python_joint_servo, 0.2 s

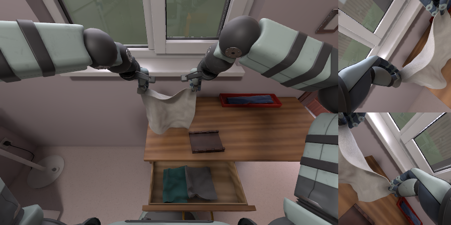R joints 123 28 88 97 82 1 -28, 529 -96 1086, -1 0 -100, 99 15 -1, 0, tips 13 40 103, 20 44 106, 2 38 104, -10 38 102. L joints 152 19 44 105 42 -14 -16, 528 96 1088, 1 0 -100, -98 19 -1, 0, tips 13 -39 101, 16 -50 105, 3 -47 104, -11 -45 102. Torso joints 691. Base. Head 0 50. Camera 132 0 1419, 64 0 -77, 0 -100 0
right.servo_j([2.149, 0.491, 1.539, 1.700, 1.436, 0.021, -0.483])
right.gripper.move(0.000)
right.move_thumb(0.013, 0.040, 0.103)
right.move_index(0.020, 0.044, 0.106)
right.move_middle(0.002, 0.038, 0.104)
right.move_ring(-0.010, 0.038, 0.102)
left.servo_j([2.649, 0.333, 0.774, 1.835, 0.732, -0.253, -0.271])
left.gripper.move(0.000)
left.move_thumb(0.013, -0.039, 0.101)
left.move_index(0.016, -0.050, 0.105)
left.move_middle(0.003, -0.047, 0.104)
left.move_ring(-0.011, -0.045, 0.102)
torso.move(0.691)
base.move(0.000, 0.000, 0.000)
head.move(0.002, 0.872)

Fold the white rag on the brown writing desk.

right.move_thumb(0.017, 0.063, 0.090)
right.move_index(0.015, 0.024, 0.096)
right.move_middle(0.004, 0.032, 0.101)
left.move_thumb(0.016, -0.057, 0.092)
left.move_index(0.016, -0.035, 0.099)
left.move_middle(0.004, -0.042, 0.102)
head.move(0.005, 0.874)
